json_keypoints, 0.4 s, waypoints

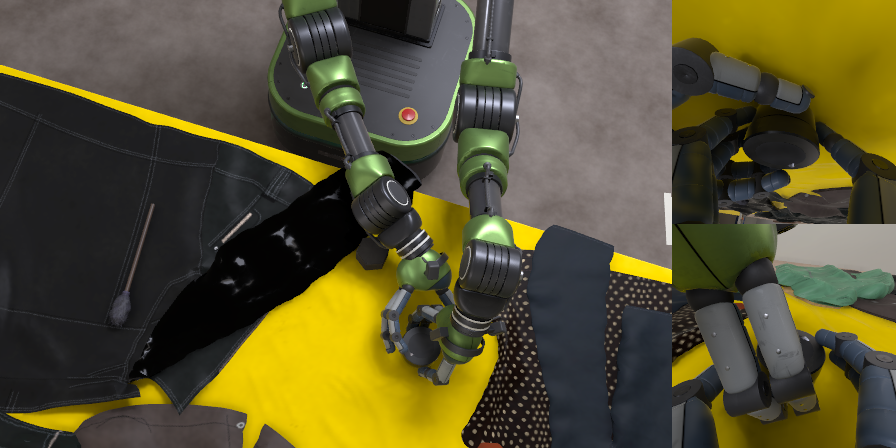R 818 312 35, 92 30 -24, 35 -93 16, 73, tips 0 -44 146, 12 39 147, -12 53 147. L 823 311 19, 11 -37 -92, 91 42 -6, 52, tips 0 35 145, 12 -34 146, -12 -34 146. Camera 1182 262 1398, -35 -10 -93, -31 95 1
{"right": {"points": [707.2, 275.4, 64.1, 801.7, 354.9, 27.8, 833.8, 269.1, 42.2], "thumb": [0.0, -44.0, 145.6], "index": [11.5, 38.6, 146.7], "middle": [-11.5, 53.3, 146.8]}, "left": {"points": [810.2, 354.7, 129.9, 856.1, 325.8, 17.0, 790.6, 295.8, 21.1], "thumb": [0.0, 35.3, 144.9], "index": [11.5, -33.8, 146.0], "middle": [-11.5, -34.1, 146.5]}}

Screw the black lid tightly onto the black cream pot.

{"right": {"points": [721.0, 242.4, 67.2, 793.5, 339.6, 34.9, 838.0, 282.2, 45.6], "thumb": [0.0, -32.3, 145.7], "index": [11.5, 35.6, 146.8], "middle": [-11.5, 38.7, 146.8]}, "left": {"points": [810.1, 355.2, 128.0, 849.5, 323.3, 15.4, 797.2, 299.3, 18.7], "thumb": [0.0, 13.0, 139.5], "index": [11.5, -15.9, 142.3], "middle": [-11.5, -15.0, 142.0]}}
